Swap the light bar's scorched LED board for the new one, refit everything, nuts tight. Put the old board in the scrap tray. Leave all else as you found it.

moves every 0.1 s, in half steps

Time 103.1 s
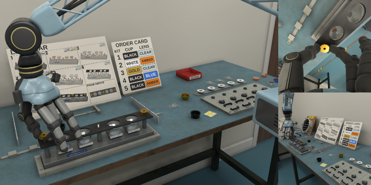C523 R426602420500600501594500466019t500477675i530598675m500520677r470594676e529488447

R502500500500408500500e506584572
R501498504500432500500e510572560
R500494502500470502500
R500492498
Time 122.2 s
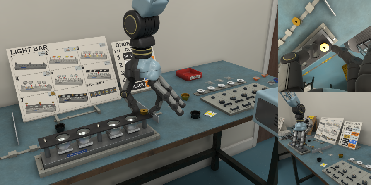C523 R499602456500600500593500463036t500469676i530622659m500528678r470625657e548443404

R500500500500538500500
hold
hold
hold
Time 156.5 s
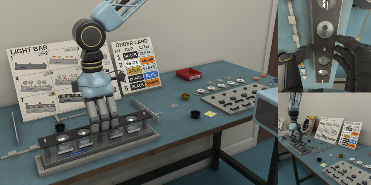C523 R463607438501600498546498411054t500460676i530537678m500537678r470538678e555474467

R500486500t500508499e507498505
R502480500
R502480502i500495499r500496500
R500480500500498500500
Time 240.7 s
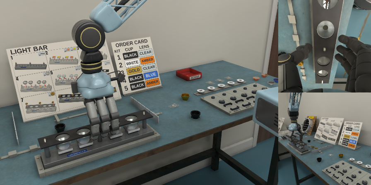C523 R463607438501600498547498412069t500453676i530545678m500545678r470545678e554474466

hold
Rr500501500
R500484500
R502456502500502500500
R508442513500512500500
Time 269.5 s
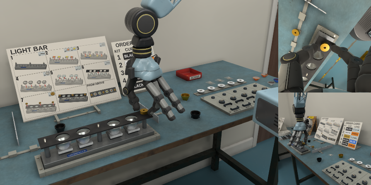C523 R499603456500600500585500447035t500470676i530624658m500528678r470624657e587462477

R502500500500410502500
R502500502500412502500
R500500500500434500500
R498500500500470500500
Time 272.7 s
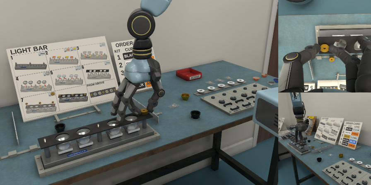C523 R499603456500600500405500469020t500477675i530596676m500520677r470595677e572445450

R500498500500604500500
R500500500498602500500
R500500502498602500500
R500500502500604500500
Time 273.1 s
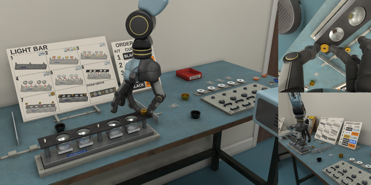C523 R499603456500600499411500545020t500477675i530595676m500520677r470594677e567442441

R500500500500606498500
R500498500500608498500
R502500500500608500500
R502500500500608500500
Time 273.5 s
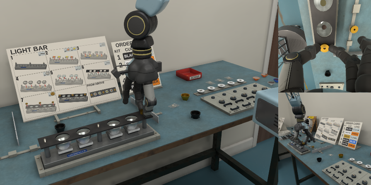C523 R499603456500600499471500596020t500477675i530595676m500520677r470594677e562441431

R502500500500608500500
R500500500500608498500
R502498500500608498500
R502500500500608498500
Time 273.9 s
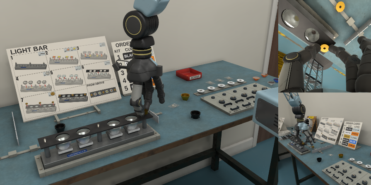C523 R499603456500600499550501587020t500477675i530595676m500520677r470594677e557441421

R502500500502608500500
R500500500502608498500e479504456
R500500498500606498500
R500500500500604500500
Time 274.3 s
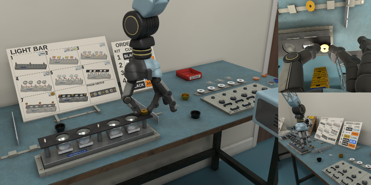C523 R499603456500600500597500524020t500477675i530595676m500520677r470594677e552442412

R500498498500604500500
R500498500500604500500
R500500500500602498500
R500500500500572498500
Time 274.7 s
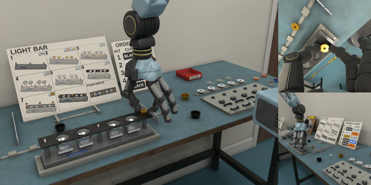C523 R499603456500600500590500457020t500477675i530595676m500520677r470594677e547444402

R500498500500530500500
hold
hold
R500496500t500511496m500482493
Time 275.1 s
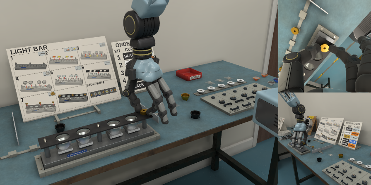C523 R499603456500600500584500446020t500477675i530595676m500520677r470594677e546444400

R500494500t500505498m500492497
Rt500499500m500499500
R500496500500498500500m500501500
R500498500500496500500t500499500
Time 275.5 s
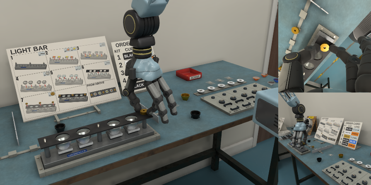C523 R499602456500600500585500447023t500476675i530595676m500523678r470594677e546444400

R500498500500488500500t500499500m500500499
R500500500500454500500t500498500m500501499
R502500500500416500500t500495500i500505498m500505499r500506497
R502500500500398500500t500495500i500515492m500506500r500517491
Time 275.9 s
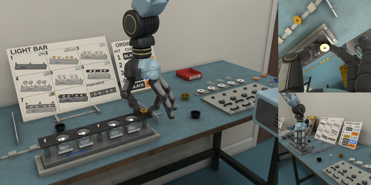C523 R499602456500600500599500487028t500473675i530598675m500525677r470597675e548443404

R500500500500396500500t500495501i500517491m500505501r500519489
R500500500500396500500i500516490m500502501r500516490
R500498500500396502500i500515489r500513490
R502498500500398502500t500499500i500512491r500511491
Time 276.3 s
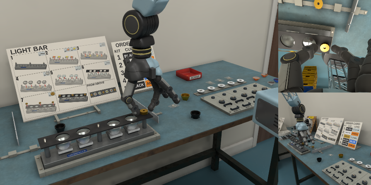C523 R499602456500600500579500561035t500470676i530618662m500529678r470618663e553441413

R502500500500398500500r500508493
R500500498500396500500i500504496r500505496
R500500500500394500500
R500498500500392502500
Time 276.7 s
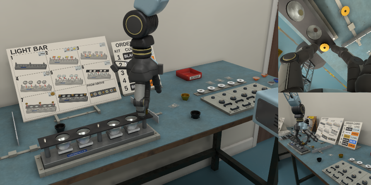C523 R499602456500600501512499599036t500469676i530624657m500528678r470625657e558440422

R500500500498392502500
R502500500498392500500
R502500500500396500500
R500500500500398500500
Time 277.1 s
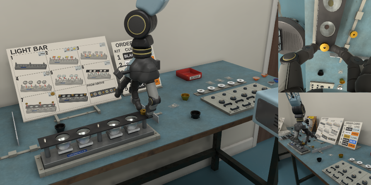C523 R499602456500600500437500578036t500469676i530624657m500528678r470625657e563441432

R500500500500398500500
R500500502500396502500e526508553
R502500500500396502500
R502498500500398500500
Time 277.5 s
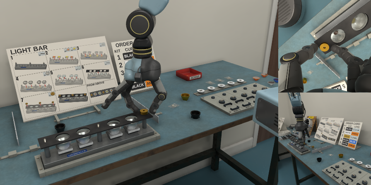C523 R499602456500600500401500511036t500469676i530624657m500528678r470625657e568442442

R500500500500398500500
R500500500500398500500
R502500500500398500500
R500500500500398500500
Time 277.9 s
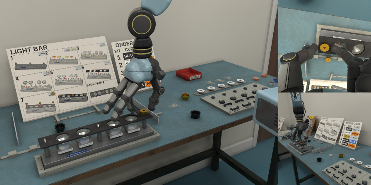C523 R499602456500600500421500438036t500469676i530624657m500528678r470625657e573445451

R500500500500398500500
R500500500500400502500
R500500500500402500500
R500500500500402500500e526530551
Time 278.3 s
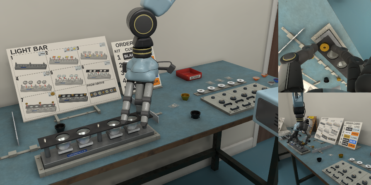C523 R499602456500600500485500401036t500469676i530624657m500528678r470625657e578450461

R500500500500404500500
R502500502500406502500
R500500500500406502500
R500502500500406500500
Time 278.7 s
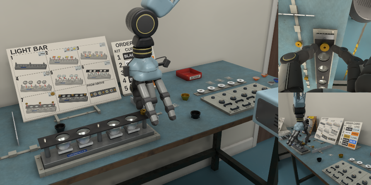C523 R499603456500600500554500416036t500469676i530624657m500528678r470625657e584457472

R500500500502406500500
R500500500502408502500
R500500498500410502500e520538542
R500500500500438500500
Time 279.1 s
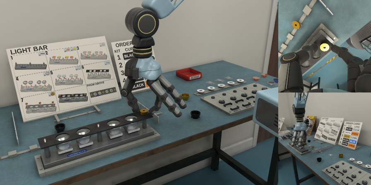C523 R499603456500600500595500468036t500469676i530624657m500528678r470625657e588464480

R500500502500474500500
R500500498
hold
hold
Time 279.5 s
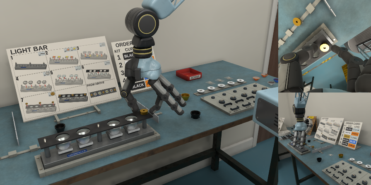C523 R499603456500600500596500473036t500469676i530624657m500528678r470625657e589466482

hold
R500502500t500502500m500498500
Rt500505500m500495500
R500502500
Rt500505500m500495500
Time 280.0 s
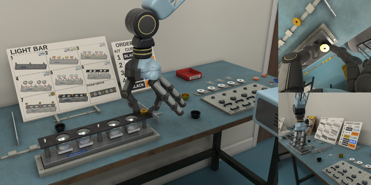C523 R499603456500600500596500472028t500473676i530624657m500524678r470625657e589466482

Rt500505500m500495500
R500500500500502500500t500501500m500499500
R500500500500504500500t500504499i500499502m500494498r500499501
R500500500500510500500t500508497i500496504m500486495r500496504
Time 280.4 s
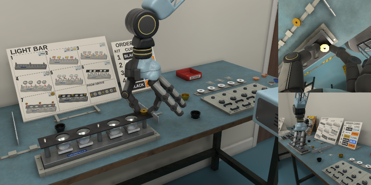C523 R499603456500600500595500470022t500476676i530624657m500522678r470624658e589466481

R500500500500542500500t500513495i500493506m500479492r500492507
R500498500500574500500i500493506r500491507
R500498500500590500500t500513496i500492506m500479492r500492506
R500498500498592498500i500492506r500492506e481470465
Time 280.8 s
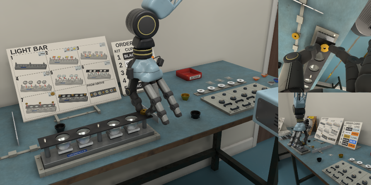C523 R499603456500600500566500425019t500478675i530616664m500520677r470614666e586460475

R500498500498594498500i500492506r500492505
R500500500500594500500i500492505r500492505
R500500500500594500500i500492505r500494504
R500500500500596500500i500492505r500493504e480476460
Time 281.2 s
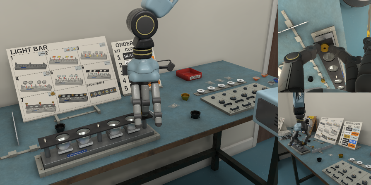C523 R499603456500600500511500401019t500478675i530607670m500520678r470606671e581453466

R498500500498596498500i500492505
R498498500498598498500
R498500500500600500500i500497501r500497501
R500500500500600500500r500497501
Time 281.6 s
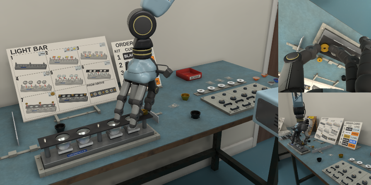C523 R499603456500600500434500425019t500478675i530599675m500520678r470600674e576448457

R500500500500600500500i500499500r500497501
R500500500500600500500i500497501r500496502
R500500500500602500500
R500500500498604500500i500496502r500497501
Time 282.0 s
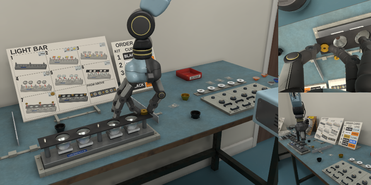C523 R499603456500600500400500492019t500478675i530597675m500520678r470596676e571444447

R500500502498604500500
R500500500500604500500
R500500500500606498500
R500500500500606498500
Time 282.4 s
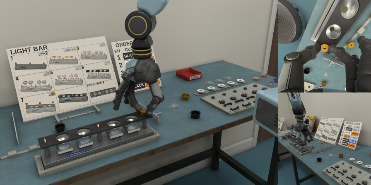C523 R499603456500600499424501566019t500478675i530595677m500520678r470594676e565442437

R500500500500604500500
R502500500500604500500
R502500500500604500500t500512495m500481492e480496460
R500500500500606500500
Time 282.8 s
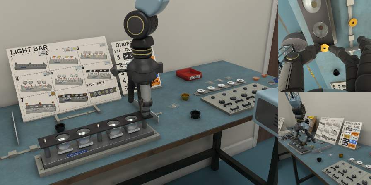C523 R499603456500600499493501600019t500478675i530595677m500520678r470594676e561441428

R502500500500606498500
R502500500500604498500m500480492
R500500500502604498500
R502500500502604500500
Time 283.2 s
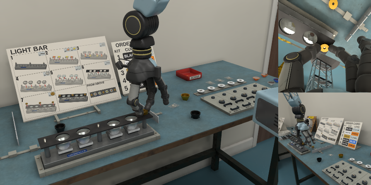C523 R499603456500600500566500575019t500478675i530595677m500520678r470594676e555441419

R500500500500606500500
R500500500500606500500
R500500500500606498500
R500500498500604498500e477510456
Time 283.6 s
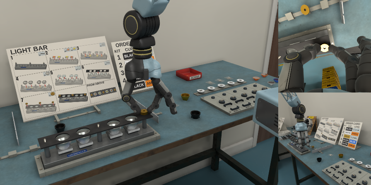C523 R499603456500600499600500506019t500478675i530594677m500520678r470594676e550442409

R500502500500606498500
R500502500500606498500
R499504496500592498500
R497502493500554500500m500478491
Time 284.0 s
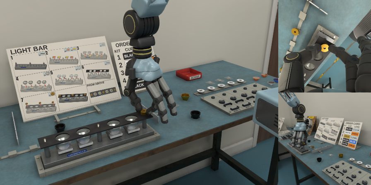C523 R499602456500600500580500440017t500479674i530594677m500520677r470594676e545444400

R500504498
Rt500510497m500481493
Rt500506498i500502499m500487495r500502499
Rt500503499m500493498
Rt500501500i500501500m500498500r500501500
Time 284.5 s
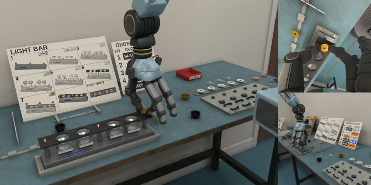C523 R499602456500600500578500437019t500478675i530596676m500521677r470596676e545444399

Rt500500499i500499500m500499500r500499501
Rt500500499m500500499
Rt500499500m500500499
R500504500t500499500m500500499r500499500
Rt500496500m500503500
Rt500491501i500512494m500507501r500513493
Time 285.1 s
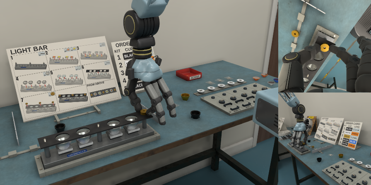C523 R499603456500600500578500437023t500476674i530594676m500522677r470594677e545445399

Rt500490501i500517491m500509501r500520489
Rt500494501i500517490m500506501r500520489
Ri500516489m500502500r500518488
Ri500514490r500512491
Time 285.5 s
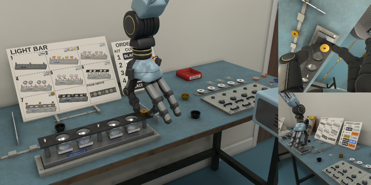C523 R499603456500600500578500438038t500468675i530613666m500530678r470617664e545445399

R494494499500498500500i500510492r500507494
R476476496500490500500i500506495r500504496e494502475
R450462494500478500500i500502498e491504468
R417470486500464500500i500505496e481516481
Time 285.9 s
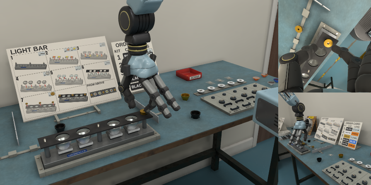C523 R493598455500600500583500444038t500468675i530621661m500529678r470623658e544445395

R393486486500454500500e468528497
R383496485500448500500i500503497e461538506
R381500483502448500500e458542509
R381500483502448502500e457546513
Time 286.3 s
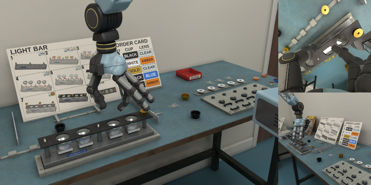C523 R469596453501600500597499478038t500468675i530624657m500529678r470624657e536453395

R381500483500450502500
R381500485500450502500
R381500485500450502500
R383502483499450504500
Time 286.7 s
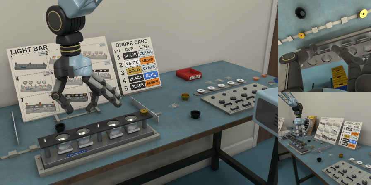C523 R443596450501600501599499516038t500468675i530625657m500529678r470624657e526465399

R391510486499452504500
R409524489499460504500
R432544493500470502500
R464568496500484502500
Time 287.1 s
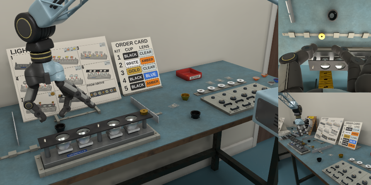C523 R423601447501600501589499545038t500468675i530625657m500529678r470624657e517481403

R488578498
R502570500
R504548501
R502524500
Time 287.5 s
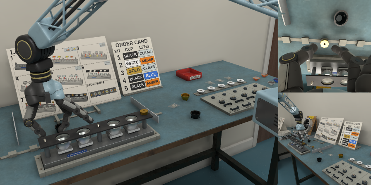C523 R422615447501600500588499547038t500468675i530625657m500529678r470624657e513489405

hold
hold
hold
R502512502
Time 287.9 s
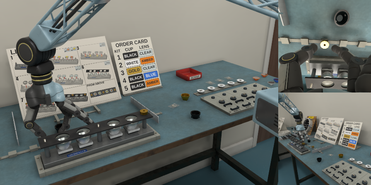C523 R422616447500600500589500546038t500468675i530625657m500529678r470624657e513490405

R502524502
R502524502
R500514502
hold
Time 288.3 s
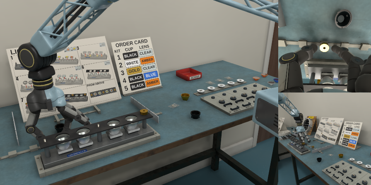C523 R422621448500600500589500546038t500468675i530625657m500529678r470624657e512492406

hold
R502500500
hold
Rm500499500
Rt500504500m500496500
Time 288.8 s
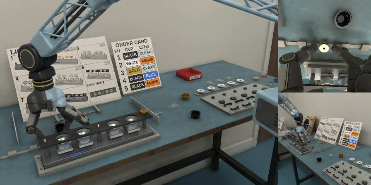C523 R422621448500600501589500546038t500468675i530625657m500529678r470624657e512492406

Rt500508500m500492500
Rt500507501m500495501
Rt500504499i500498502m500493498r500498502
Rt500500501i500501500m500499500r500501500
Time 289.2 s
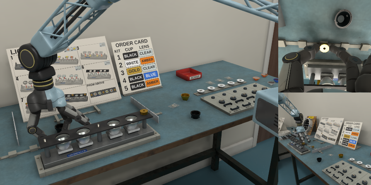C523 R422621448500600501589500546024t500475675i530624657m500522677r470624658e512492406

Rt500502500m500497500
Rt500503499i500499500m500496499r500499500
Rt500512496i500496503m500483494r500496503
Rt500519493i500493506m500473488r500494505
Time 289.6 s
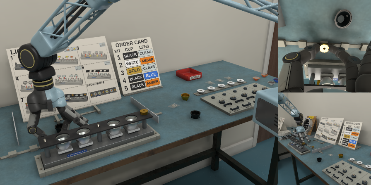C523 R422621448500600501589500546020t500476675i530619662m500520677r470618662e512492406

R500496500t500520492i500493505m500471487r500494505
R500476500t500520492i500494505m500471487r500494504
R500450500i500495503r500495503
R502418500i500498501r500496503
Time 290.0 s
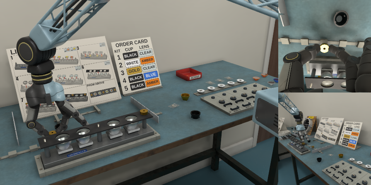C523 R422614448500600501589500546019t500477675i530609669m500519677r470610668e513489405

R502402498500494500500i500498501r500493505
R501418494498464500500i500494504r500493504
R502448488498434500500i500493504r500498501
R502474486500416500500
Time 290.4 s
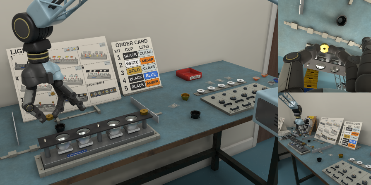C523 R422599446500600500569500573019t500478675i530604673m500519677r470605672e518479406

R503484482500408500500r500498501
R505490481500406500500i500497501
R503492484500406500500i500496502
R503494482500406500500i500496502r500497502
